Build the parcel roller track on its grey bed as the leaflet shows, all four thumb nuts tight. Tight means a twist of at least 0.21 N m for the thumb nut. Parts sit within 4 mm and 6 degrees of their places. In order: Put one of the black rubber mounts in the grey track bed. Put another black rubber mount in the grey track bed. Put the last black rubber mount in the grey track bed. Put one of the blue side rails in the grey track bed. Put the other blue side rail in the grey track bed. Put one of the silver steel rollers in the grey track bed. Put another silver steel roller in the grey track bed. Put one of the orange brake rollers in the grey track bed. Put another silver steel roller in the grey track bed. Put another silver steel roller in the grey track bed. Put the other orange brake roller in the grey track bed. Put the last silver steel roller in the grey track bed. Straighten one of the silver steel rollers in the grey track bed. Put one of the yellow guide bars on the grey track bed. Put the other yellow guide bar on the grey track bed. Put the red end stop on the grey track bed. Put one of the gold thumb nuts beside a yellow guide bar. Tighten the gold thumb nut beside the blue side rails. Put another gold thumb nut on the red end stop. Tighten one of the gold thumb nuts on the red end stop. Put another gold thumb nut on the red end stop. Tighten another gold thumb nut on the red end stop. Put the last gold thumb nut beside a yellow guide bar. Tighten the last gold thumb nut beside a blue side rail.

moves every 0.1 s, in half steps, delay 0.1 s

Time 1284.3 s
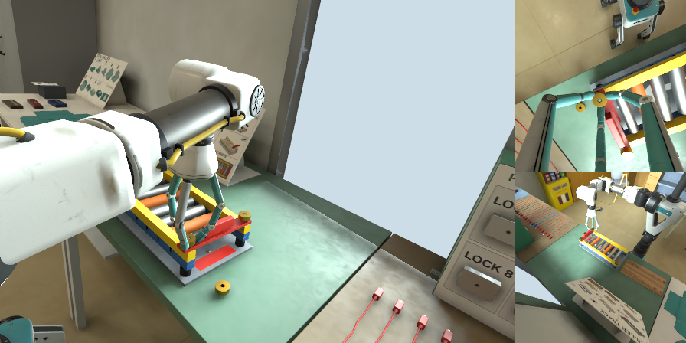C523 R482589370500600500510500599023t500481699i515509699m487510699e453531287

R498488499t500499500i501500500m499500500
R498484499500492500500t500499500i501500500m499500500
R497484501500456500500t500498500i501500500m498500500
R497490501500414500500t500498500i501500500m498501500
R496496500498384499500t500497500i502501499m498501500
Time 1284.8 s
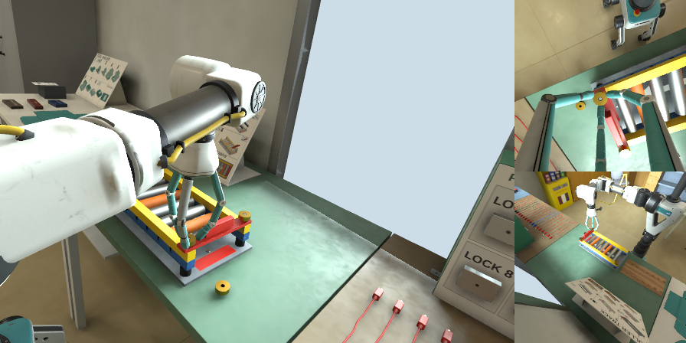C523 R482587370500600500496500600028t500479699i518510700m485510699e453531288

R496498500498372499500t500498500
R497498501498370499500t500500499
R497498501500370500500t500501500m497501500
R497498501500372500500t500500501i501501501e499494495
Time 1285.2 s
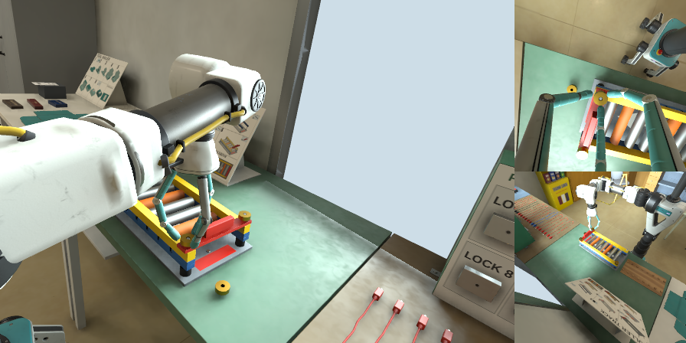C523 R482587370500600500427500568031t500477699i520511699m483511700e454531288

R497496501500372500500t500499501
R497496501500372500500m499500500
R496498500500370500500
R496498500500370500500
